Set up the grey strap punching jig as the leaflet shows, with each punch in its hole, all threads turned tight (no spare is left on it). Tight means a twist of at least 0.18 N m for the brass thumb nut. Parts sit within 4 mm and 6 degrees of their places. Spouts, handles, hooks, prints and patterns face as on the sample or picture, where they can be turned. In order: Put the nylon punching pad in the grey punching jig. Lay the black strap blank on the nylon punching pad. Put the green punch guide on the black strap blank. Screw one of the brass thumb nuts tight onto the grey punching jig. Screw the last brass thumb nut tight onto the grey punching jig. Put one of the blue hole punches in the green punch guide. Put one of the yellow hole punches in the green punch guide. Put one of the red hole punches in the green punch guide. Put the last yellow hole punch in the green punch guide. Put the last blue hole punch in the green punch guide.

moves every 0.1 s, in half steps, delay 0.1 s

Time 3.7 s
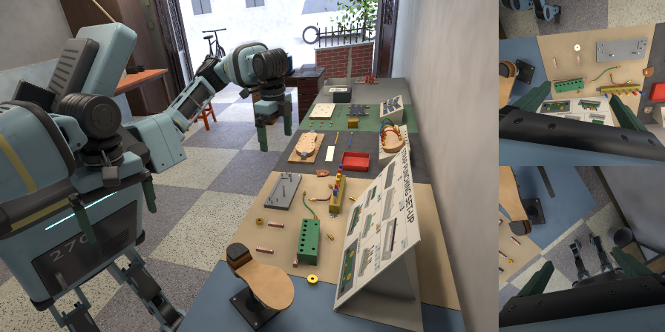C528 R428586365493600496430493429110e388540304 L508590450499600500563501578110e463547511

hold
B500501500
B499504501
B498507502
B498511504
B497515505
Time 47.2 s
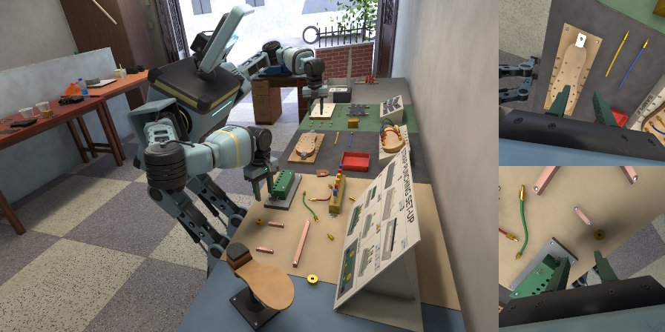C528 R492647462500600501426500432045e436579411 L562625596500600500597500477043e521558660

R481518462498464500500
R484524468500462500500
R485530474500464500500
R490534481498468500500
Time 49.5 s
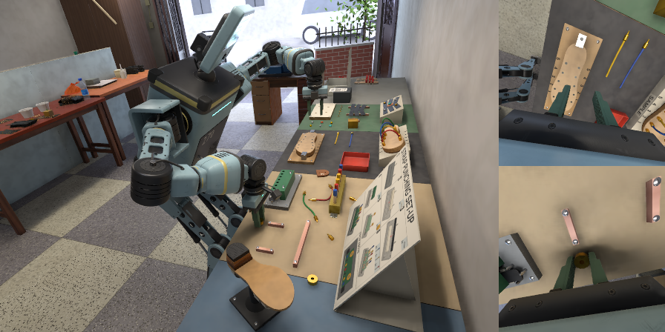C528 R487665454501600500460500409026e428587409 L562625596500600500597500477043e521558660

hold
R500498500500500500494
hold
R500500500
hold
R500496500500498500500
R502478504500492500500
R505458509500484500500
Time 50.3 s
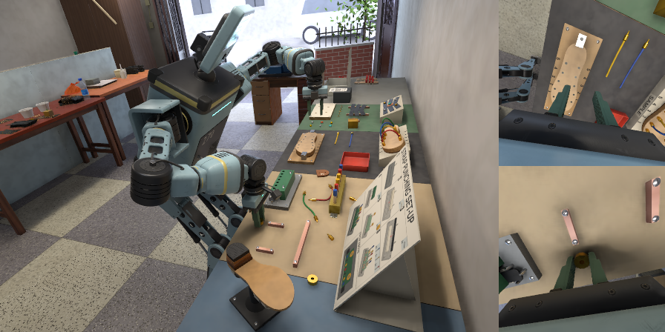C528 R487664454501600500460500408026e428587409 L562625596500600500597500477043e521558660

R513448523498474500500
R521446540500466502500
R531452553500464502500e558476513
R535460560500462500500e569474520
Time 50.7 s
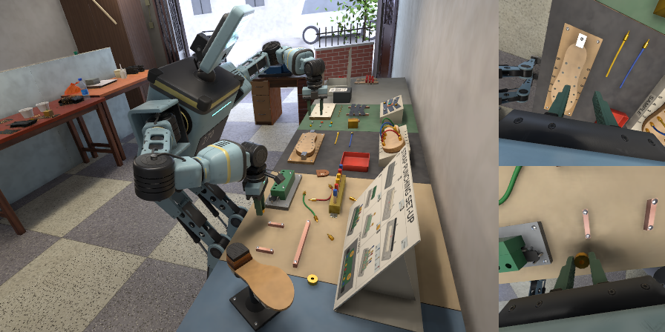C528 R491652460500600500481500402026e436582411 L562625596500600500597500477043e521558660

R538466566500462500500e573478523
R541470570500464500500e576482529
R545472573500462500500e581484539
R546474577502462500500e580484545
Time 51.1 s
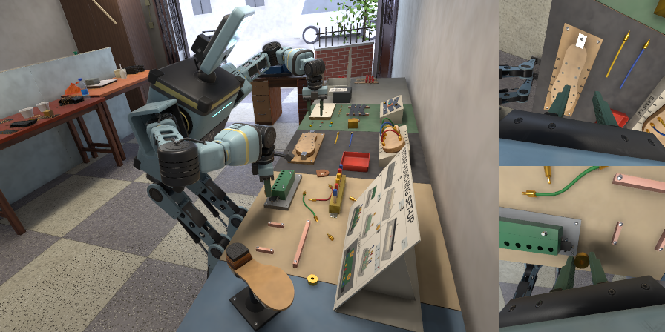C528 R498646473500600500506500400026e449579415 L562625596500600500597500477043e521559660

R546482579502464500500e576488547
R546482577500464500500
R545482575500462500500
R543486575502462498500
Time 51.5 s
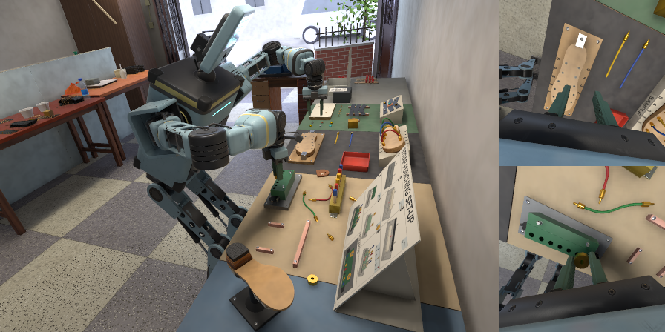C528 R510641492499600501538501408026e470575429 L562625596500600500597500477043e521558660

R541492570502464498500
R538498564500464500500
R528510549500468500500
R520518534500474498500
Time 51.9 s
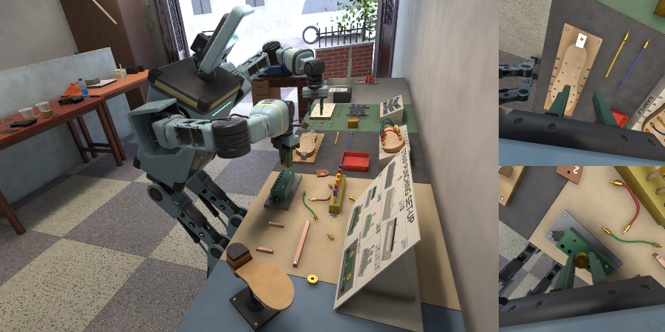C528 R518639506499600501560501420026e479576439 L562625596500600500597500477043e521558660

R510514515502486498500e510502513
R502504504
R500498500500500500500
hold
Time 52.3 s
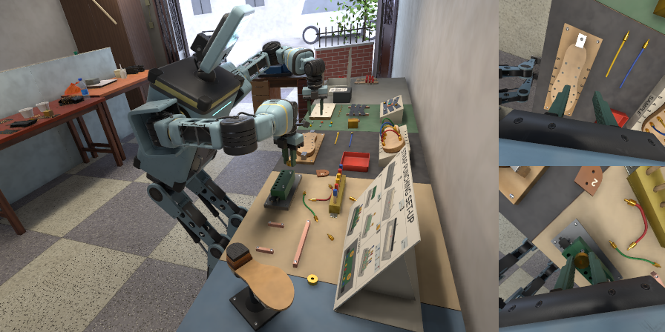C528 R521642510500600502569501428026e482577443 L562625596500600500597500477043e521558660

R500500500
hold
hold
hold
R500514498498500500500
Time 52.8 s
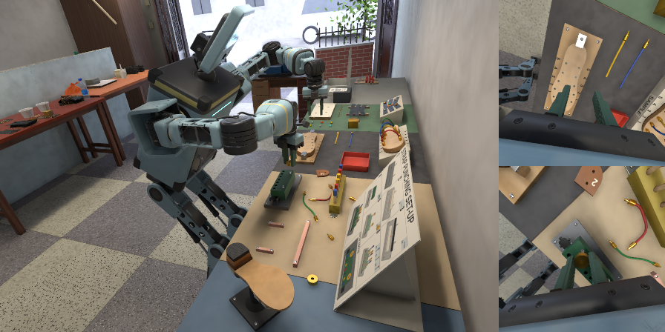C528 R521642510500600501569501428026e483577443 L562625596500600500597500477043e521558660

R500526498496500498500
R500530498
R498526500
R500522500
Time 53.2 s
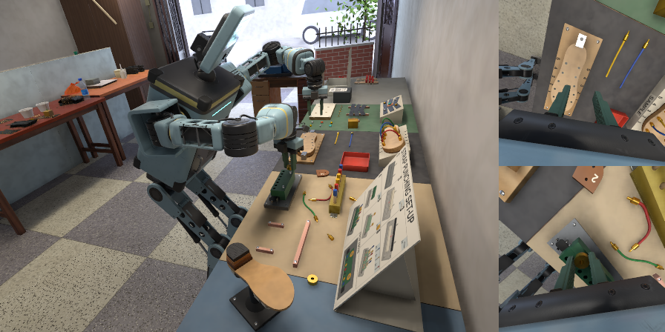C528 R521647510500600500569499428026e483579444 L562625596500600500597500477043e521558660

R500516500500508500500
R500508500500546500500
R498504500500586500500
R498504500502606500500e500500500
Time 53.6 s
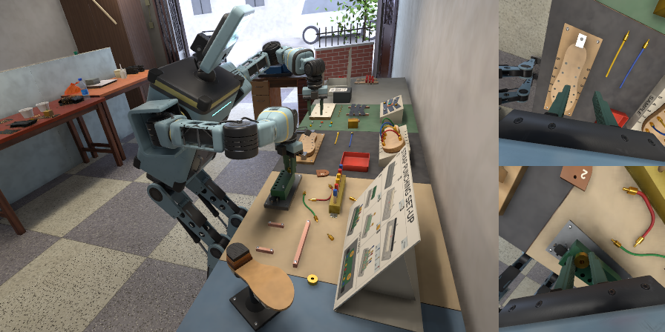C528 R521650510501600499541499409026e483581444 L562625596500600500597500477043e521558660

R498504500502610500500
R498504500502612500500
R498504500502612500500
R498504500502612500500e500502500
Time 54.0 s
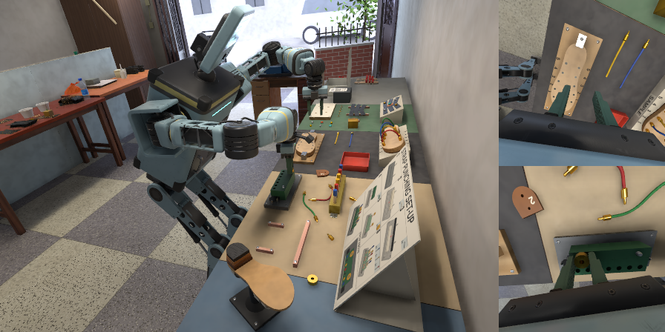C528 R521650510501600499470499404026e483581444 L562625596500600500597500477043e521558660

R498504500502604500500
R498504500502564500500
R498504500502524500500
hold
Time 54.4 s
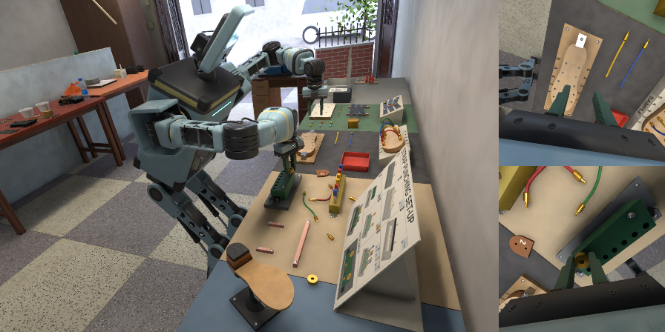C528 R521650510501600499422500438026e484581444 L562625596500600500597500477043e521558660

hold
R498504500502500500510
R498504500502500500503
hold
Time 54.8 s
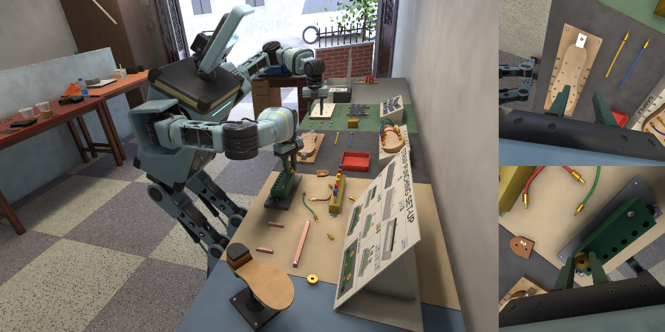C528 R521650510501600499421500438034e483581444 L562625596500600500597500477043e521558660

R496498500
R494496499
R504496483
R517498470
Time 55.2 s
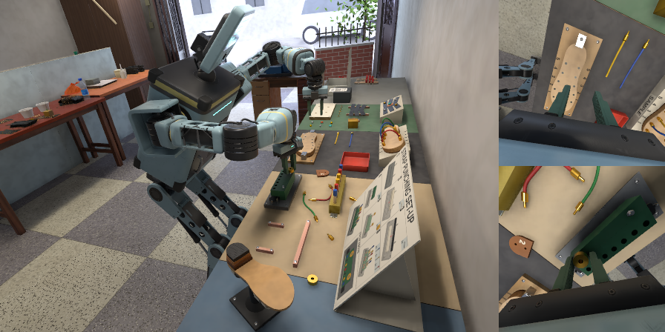C528 R520650510501600500421501438029e483581443 L562625597500600500597500477043e521558660

R516500482
R507500505
R486500536
R468500548
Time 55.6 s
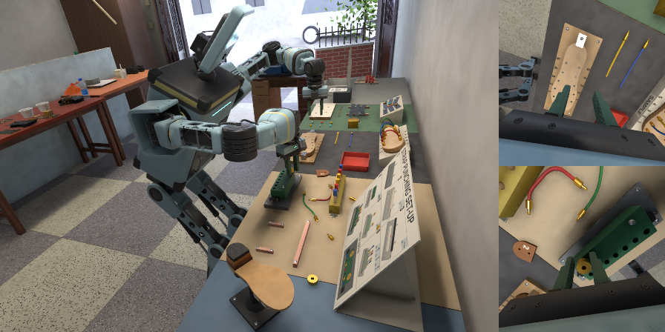C528 R522650508501600500421500439029e483582443 L562625596500600500597500477043e521558660

R475500527500500500500
R495500491e495492495
R519500457
R534500448
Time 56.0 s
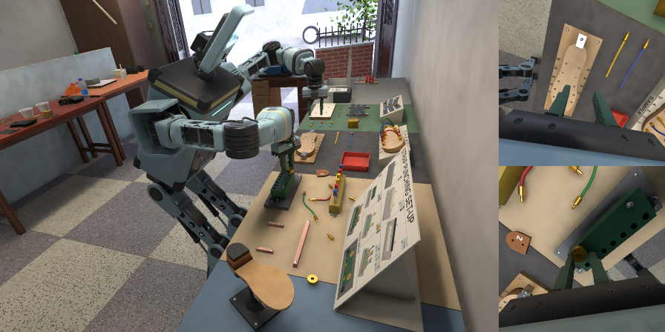C528 R519650511501600500421500438029e484581445 L562625597500600500597500477043e521558660

R523500473
R505500509
R483500542
R468502550
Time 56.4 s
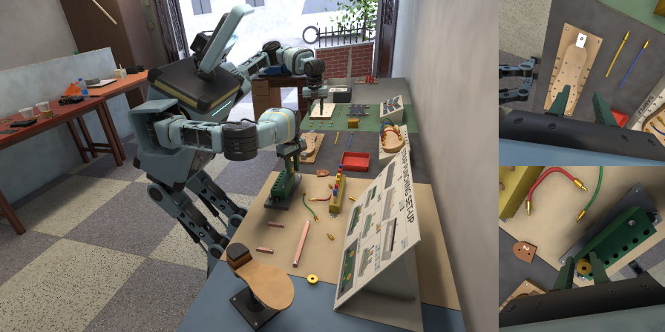C528 R521650510500600499421500438029e484581444 L562625596500600500597500477043e521558660

R475500527
R495500491
R519500457
R532500450
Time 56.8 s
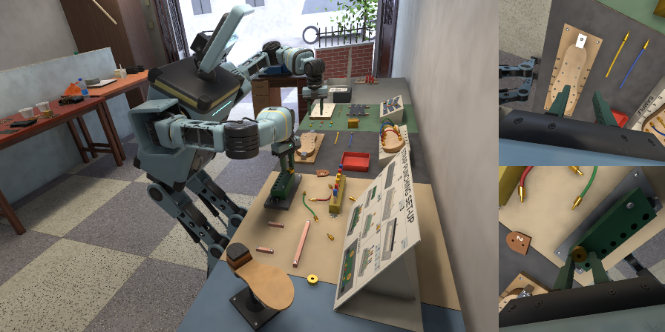C528 R520650510501600500421501438029e483581443 L562625597500600500597500477043e521558660

R523500473
R505502509
R483502540
R468500550
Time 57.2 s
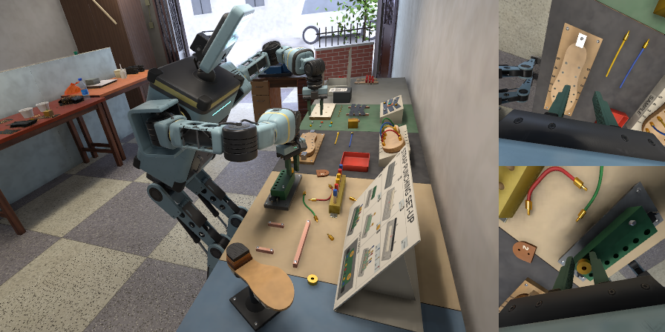C528 R522650508500600500421500439029e483582443 L562625596500600500597500477043e521558660

R475500527
R495500491e493492489
R517500460
R532498450
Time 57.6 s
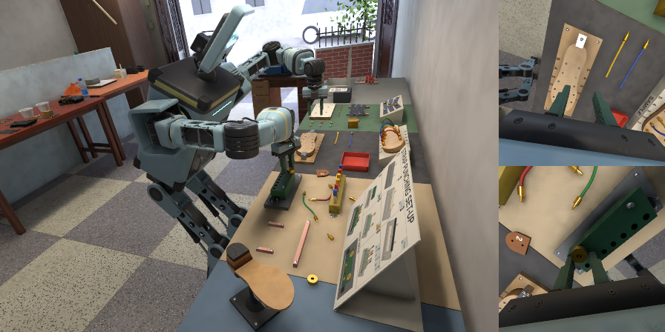C528 R520650510501600500421501438029e483581443 L562625597500600500597500477043e520558660

R523500473
R503502512
R483500540
R470500548
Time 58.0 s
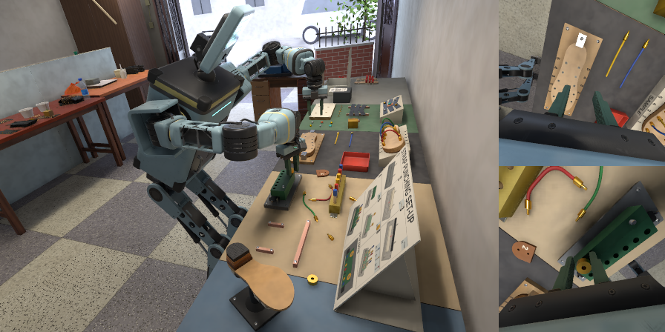C528 R522650509500600499421500439029e483581443 L562625596500600500597500477043e521558660

R481500522
R499500488
R517500460
R527500454
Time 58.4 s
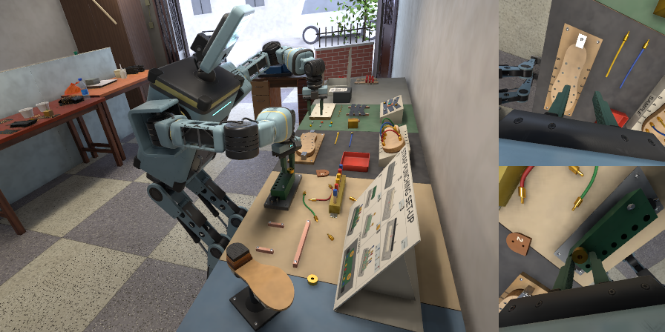C528 R520650511501600500421500438029e484581444 L562625597500600500597500477043e521558660

R518500480
R502500514
R484500538
R475502541
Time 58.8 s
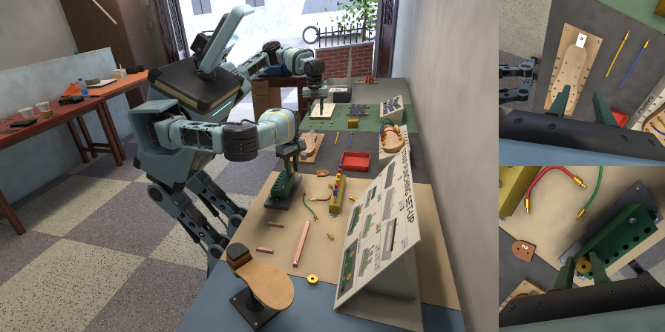C528 R521650510500600499421500438029e484582444 L562625596500600500597500477043e521558660

R486500520
R501500494
R506500485
hold
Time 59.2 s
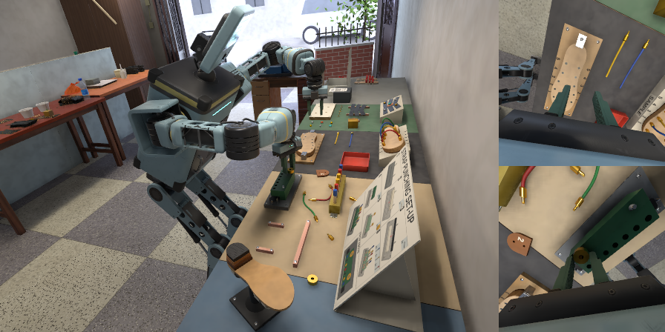C528 R520650512501600499421500438029e484582445 L562625597500600500597500477043e521558660

hold
hold
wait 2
R496500498
R495500493
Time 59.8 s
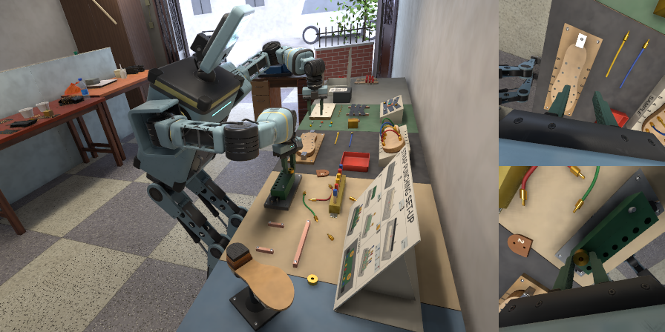C528 R520650511500600500421500438029e484582444 L562625596500600500597500477043e521558660

R509500477e493492491
R522500463
R516500482
R501500512
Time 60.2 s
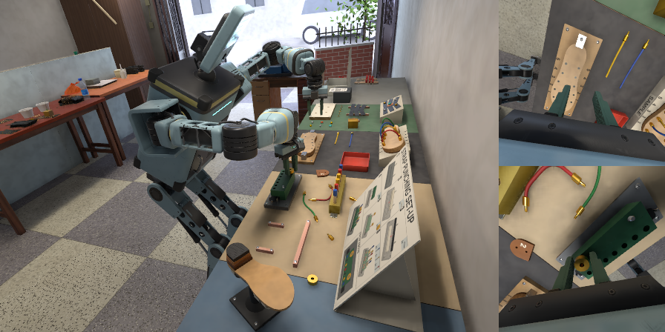C528 R522650508501600500421501438029e482581442 L562625597500600500597500477043e521558660

R486500538
R475500541
R482500518
R498500486
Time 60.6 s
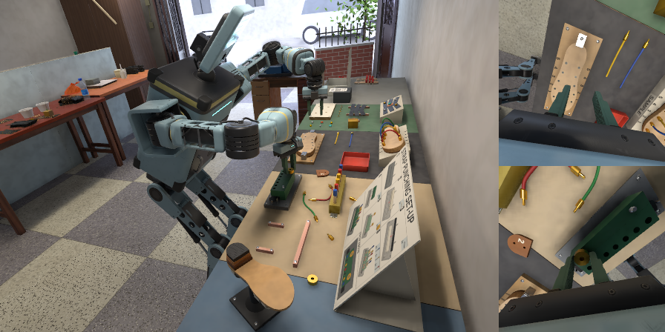C528 R519650513500600499421500438029e484581445 L562625596500600500597500477043e521558660

R516500462
R525500459
R516500482
R501502512
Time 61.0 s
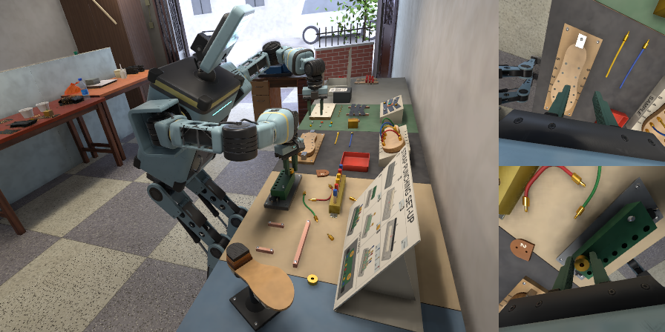C528 R522650507501600500421500438029e482582442 L562625597500600500597500477043e521558660

R486502536
R475500541
R482500518
R498500484
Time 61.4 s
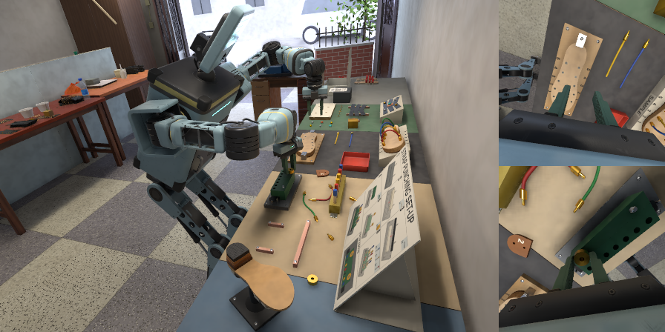C528 R519651513500600499421500438029e484582445 L562625596500600500597500477043e521558660

R516500462
R525500459
R516500482
R502500514e510494513
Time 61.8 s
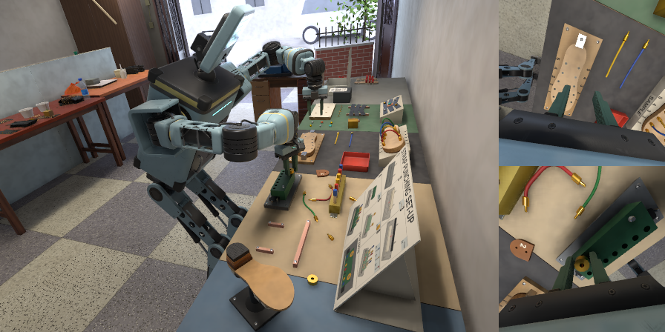C528 R523651507501600500421500438029e482582442 L562625596500600500597500477043e521558660

R484500536e515492520
R475500541
R484500516
R498500486
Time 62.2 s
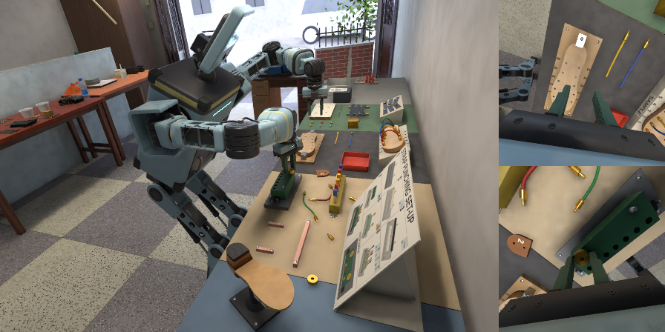C528 R519651512500600499421500438029e484581445 L562625596500600500597500477043e521558660

R516500462
R525500459
R516502482
R502502514
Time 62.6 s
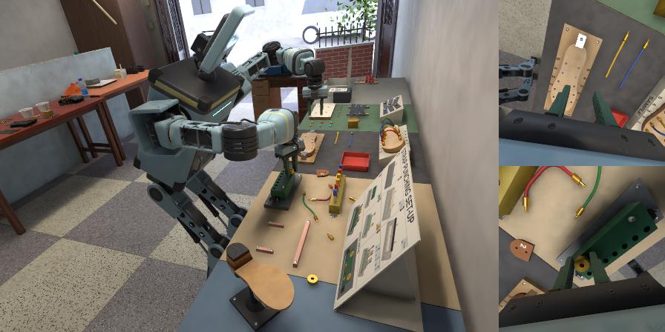C528 R523651507501600500421500438029e482582442 L562625597500600500597500477043e521558660

R488500534
R480500535
R492500513
R505500489
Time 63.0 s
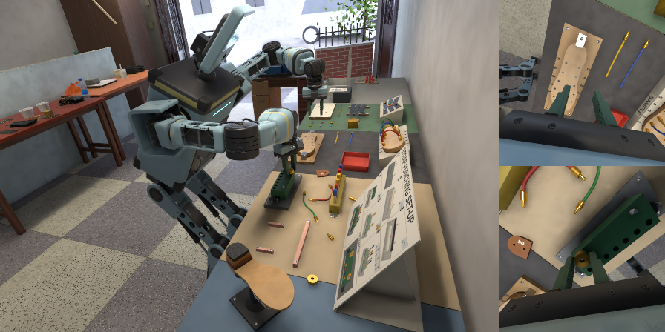C528 R520651512500600499421500438029e484582445 L562625596500600500597500477043e521558660

R508500483
R503500492500508500489
R500500500500546500500
R500498500502588500500e500496502
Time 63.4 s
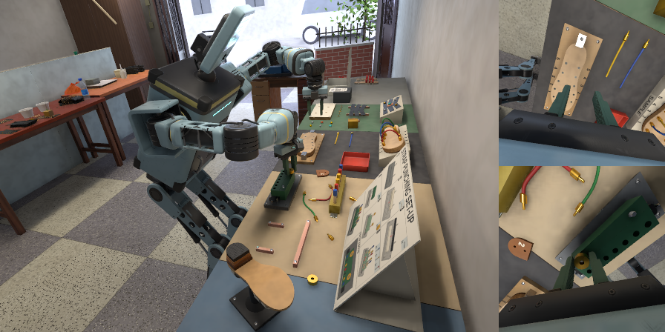C528 R521651510500600500420500440025e483582444 L562625596500600500597500477043e521558660

R500498500502606498500
R500498500502608498500
R500498500502612498490
R500498500502612498500
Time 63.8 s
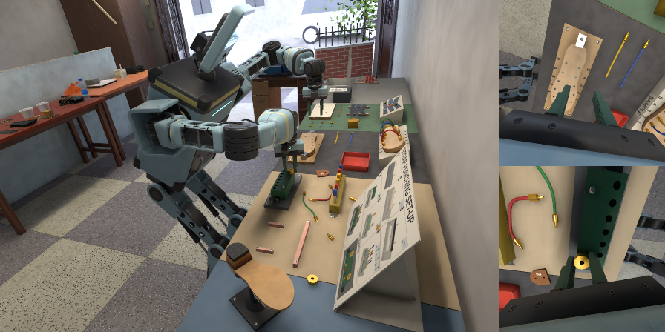C528 R521651510500600499402501520025e483582444 L562625596500600500597500477043e521558660

R500498500502608498500e500496500
R500498500502602496500
R500498500500566498500
R500498500500526500500
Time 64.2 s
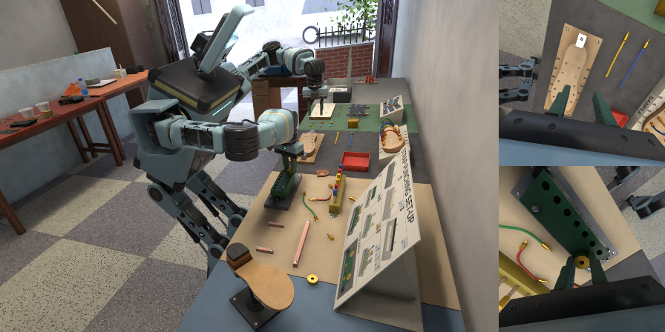C528 R521651510501600499437501578026e483582444 L562625596500600500597500477043e521558660

hold
hold
hold
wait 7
R500498498500532498500
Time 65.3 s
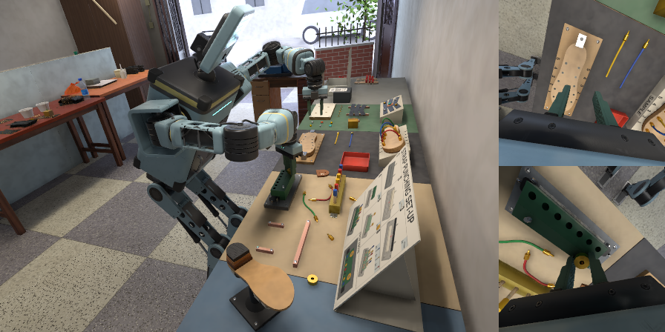C528 R521651510501600499446501584026e483582444 L562625596500600500597500477043e521558660

R500498498500556498500
R500498500500540498500
R502498500500514500500
hold
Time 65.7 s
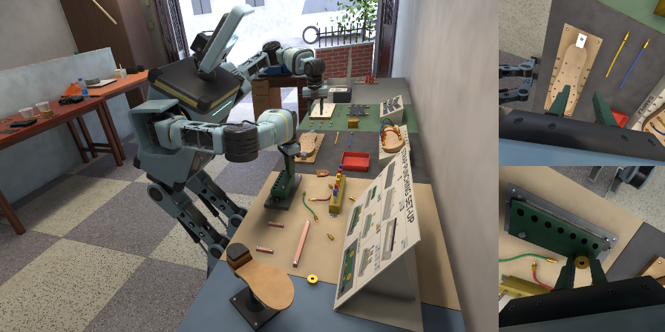C528 R521651510501600499469501595025e483583443 L562625596500600500597500477043e521558660

hold
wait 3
R502498500500502498513
hold
hold
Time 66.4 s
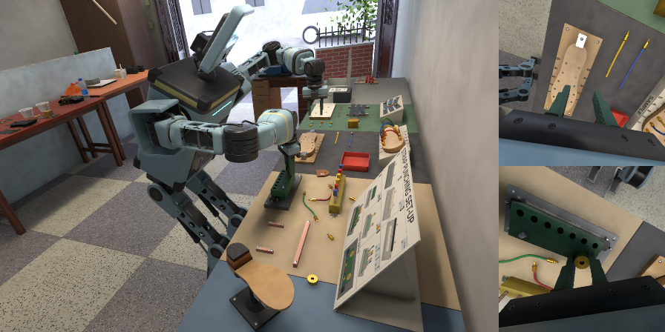C528 R521651510501600499470501595032e483583443 L562625596500600500597500477043e521558660

hold
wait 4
R500502500
hold
hold
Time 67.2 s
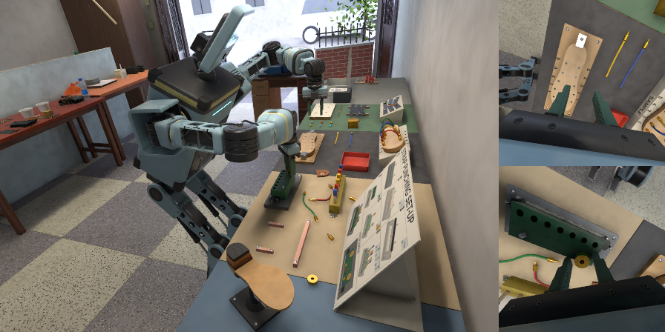C528 R521651510502600499471501596038e483583443 L562625596500600500597500477043e521558660

hold
R500480498500498500508
R499460492500492500500
R498458468500480500500
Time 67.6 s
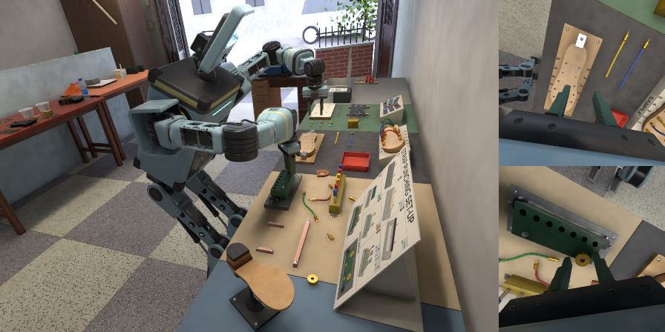C528 R521648509502600499469501595045e483582443 L562625596500600500597500477043e521558660

R499468442498470502500
R501482423498466502500e458486451
R502492413500464500500e451490447
R499498407500464500500
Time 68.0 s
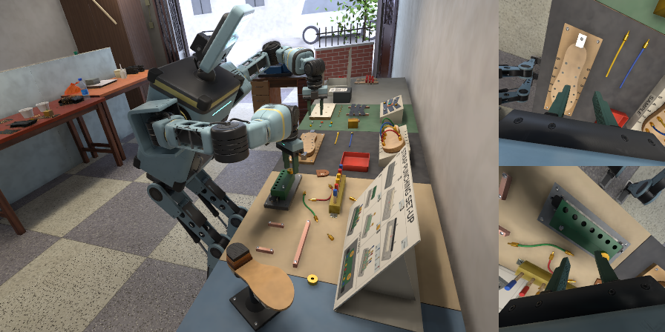C528 R521642496501600499449501586046e477578436 L562625596500600500597500477043e521558660

R498502403500464500500
R500504399498464500500
R500508397498462502500
R500510397498462502500
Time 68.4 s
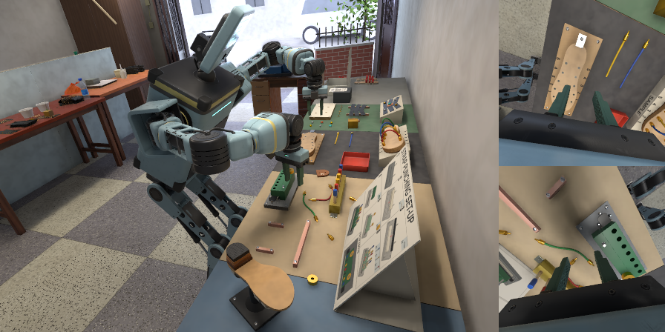C528 R521643474501600499427501568046e465579424 L562625596500600500597500477043e520558660

R502510397500464500500e448500468
R501510395500464500500
R500508397498464500500
R498510398498462500500
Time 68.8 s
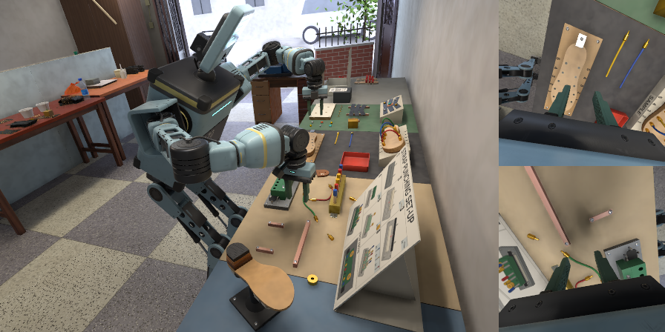C528 R521645449500600500410500543046e451580416 L562625596500600500597500477043e521558660

R501508395500462500500
R502510397500464500500
R500510397498464500500
R500510397498462500500
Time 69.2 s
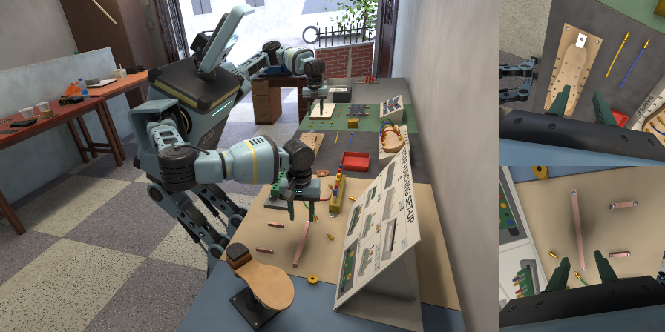C528 R521647426500600500401500516046e445583413 L562625596500600500597500477043e521558660

R500512399498462500500
R500514403500464500500e498504500
R501516405500464500500e506502503
R501520409498462500500
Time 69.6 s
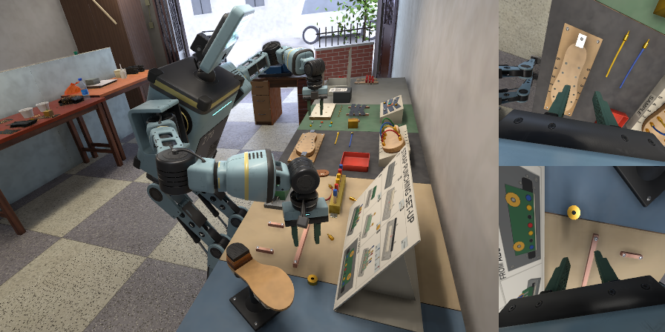C528 R521650406500600501400500492046e444584413 L562625596500600500597500477043e521558660

R500524417498464500500
R501528439498470498500
R501528462498478498500
R500518482500488500500
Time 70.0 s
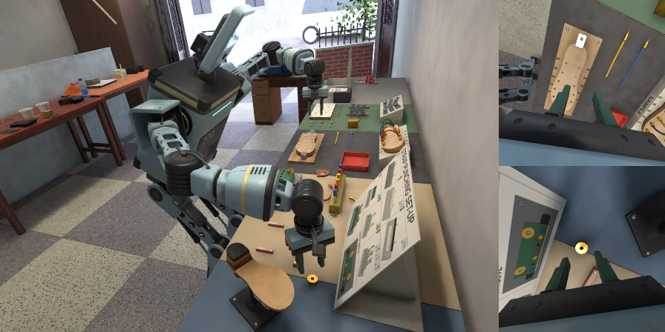C528 R521656391500600500405500468046e448587415 L562625596500600500597500477043e521558660

hold
hold
hold
hold
hold
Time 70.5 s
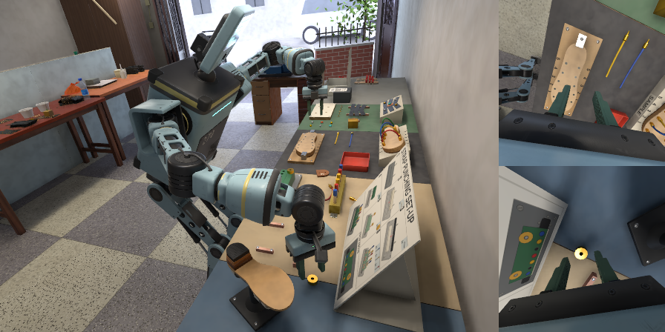C528 R521657389500600500406500465046e449588415 L562625596500600500597500477043e521558660

hold
R502518500
R502534500498498500500
R502538500
R500532500
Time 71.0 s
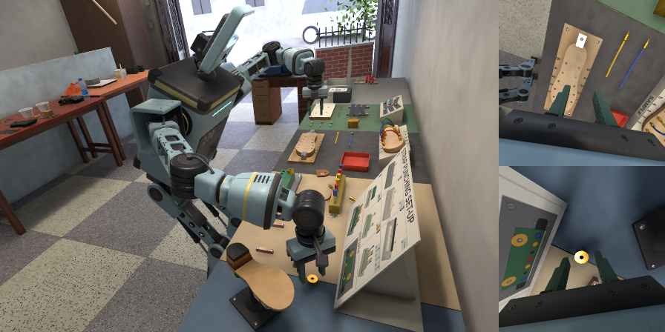C528 R521663389500600499407500464046e451591416 L562625596500600500597500477043e521558660

R500520500
hold
hold
R500500500500500500476
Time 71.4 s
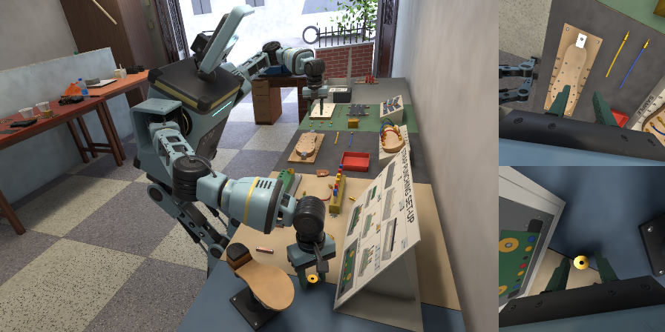C528 R521665389500600499407500464046e451592416 L562625596500600500597500477043e521558660

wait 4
R500500500500500500495
hold
hold
R498480504500496500500
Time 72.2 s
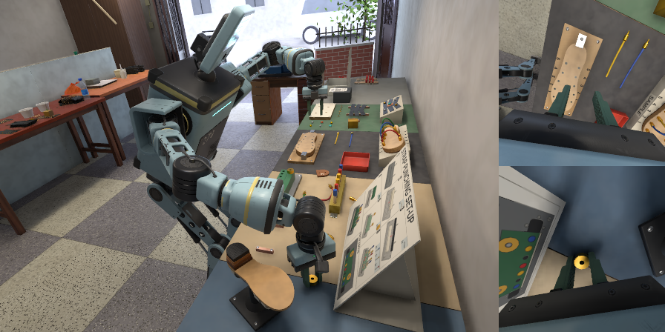C528 R521665389500600499407500464025e451592416 L562625596500600500597500477043e521558660

R499460510500488500500
R497450529500478500500
R494450549500470500500
R492456567500466500500
